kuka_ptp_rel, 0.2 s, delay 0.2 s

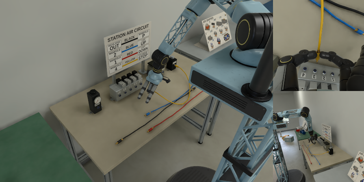R joints 38 83 38 112 -119 34 -21, 598 1 72, 13 7 -99, -32 95 3, 5, tips 0 -16 157, 30 126 155, 0 12 159, -30 127 155. Torso joints 904. Base. Camera -213 828 1008, 59 -50 -63, -65 -76 0

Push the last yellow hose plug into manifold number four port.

PTP_REL {A1 -0.74, A2 0.92, A3 0.37, A4 -3.61, A5 3.33, A6 -0.39, A7 -1.31}
GRIP(0.0)
